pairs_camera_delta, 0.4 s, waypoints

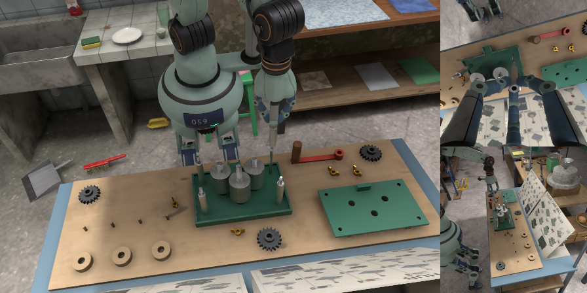R 130 -65 791, 9 68 73, 79 40 -46, 12, tips 0 -13 146, 12 7 146, -13 7 146. Base. Camera 795, -8 -67 -74

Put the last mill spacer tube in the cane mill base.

position x=+0 y=+1 z=+6 rotation rx=+0.2 ry=+0.0 rz=+0.0 grip=-12 thumb thumb_x=+0 thumb_y=+8 thumb_z=-4 index index_x=-8 index_y=-4 index_z=-4 middle middle_x=+10 middle_y=-7 middle_z=-6 | base forward=+0 left=+0 turn_left=+0.0
